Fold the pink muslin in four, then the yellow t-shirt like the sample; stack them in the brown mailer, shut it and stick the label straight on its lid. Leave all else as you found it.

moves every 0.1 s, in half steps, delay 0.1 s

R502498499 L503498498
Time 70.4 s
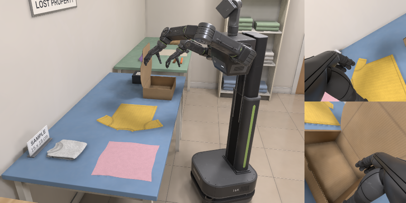C525 R537657748500600500402500478081t513490603i518589604m503590605r489590602l476588586e621642784 L497620653500600500598500522081t513510603i518411604m503410605r489410602l476412586e566565597

B500502499
B501506498
B503513496
B505520494
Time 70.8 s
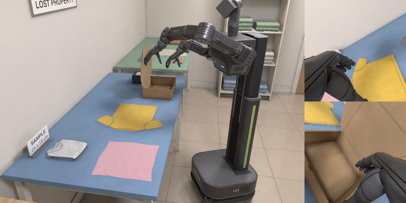C525 R537657747500600500402500479081t513490603i518589604m503590605r489590602l476588586e621642783 L497620652500600500598500521081t513510603i518411604m503410605r489410602l476412586e566565596

B506526491
B507532489
R503498498 B508538487
B510543486
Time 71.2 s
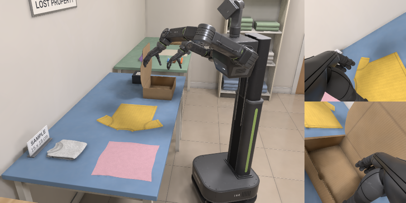C525 R539656736500600500402500482081t513490603i518589604m503590605r489590602l476588586e623642773 L496620643500600500598500518081t513510603i518411604m503410605r489410602l476412586e564565586

B511548484
B512553482
B513557481
B514560480
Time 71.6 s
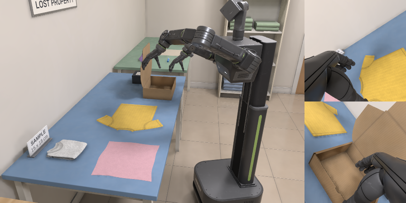C525 R542657719500600500401500487081t513490603i518589604m503590605r489590602l476588586e628642752 L495620628500600500599500513081t513510603i518411604m503410605r489410602l476412586e559565568

B514563479
B515566478
B516568477
B516569476
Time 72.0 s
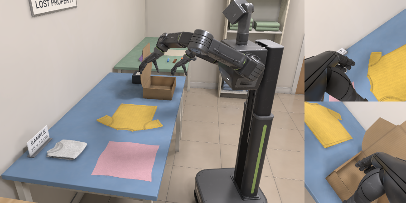C525 R545656696500600500400500493081t513490603i518589604m503590605r489590602l476588586e632642724 L491620608500600500600500507081t513510603i518411604m503410605r489410602l476412586e552565545

L501500497 B516570476
B516570477
B516570477
B516569477
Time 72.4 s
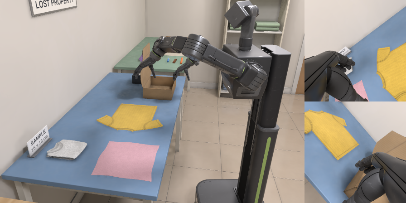C525 R546656671500600500400500501081t513490603i518589604m503590605r489590602l476588586e635642692 L486620587500600500600500499081t513510603i518411604m503410605r489410602l476412586e542565520

B516567477
B515564478
B514561480
B514558481
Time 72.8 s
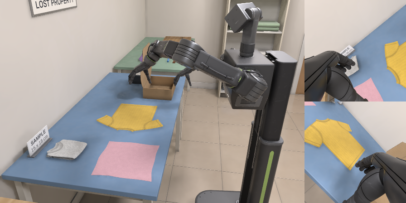C525 R545656647500600500400500508081t513490603i518589604m503590605r489590602l476588586e636642662 L480620567500600500600500493081t513510603i518411604m503410605r489410602l476412586e531565497

B513555482
B511550483
B510545485
B509540487
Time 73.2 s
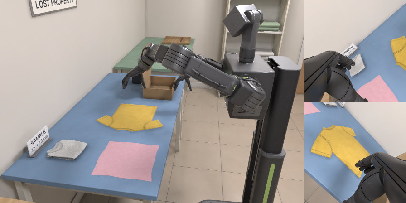C525 R543656628500600500401500513081t513490603i518589604m503590605r489590602l476588586e635642637 L473621552500600500599500487081t513510603i518411604m503410605r489410602l476412586e520565478

B507534488
B506528490
B505522493
B504516495
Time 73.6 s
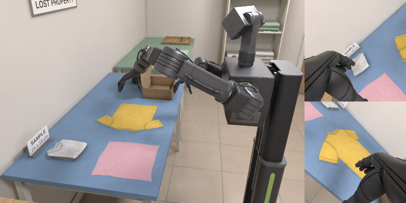C525 R542656616500600500401500516081t513490603i518589604m503590605r489590602l476588586e633642621 L470620543500600500599500484081t513510603i518411604m503410605r489410602l476412586e513565467

B502509497
hold
hold
R493500492t500501500i500499500m500499500r500499500l500499500e491484517 L500506493t500499500i500501500m500501500r500501500l500501500
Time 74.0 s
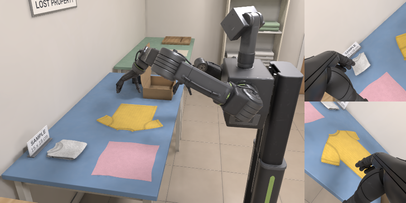C525 R541656614500600500401500517081t513490603i518589604m503590605r489590602l476588586e633642616 L468620541500600500599500483081t513510603i518411604m503410605r489410602l476412586e511565463

R487500487t500506501i500494501m500493500r500493500l500495503e489480521 L495514484t500494501i500506501m500507500r500507500l500505503
Rt500512501i500489501m500488500r500488500l500492504 L493514481t500488501i500511501m500512500r500512500l500508504
Rt500515501i500486501m500488500r500488500 Lt500485501i500514501m500512500r500512500
Rt500512500i500488500m500488500r500488500l501493503 L501502495t500488500i500512500m500512500r500512500l501508503
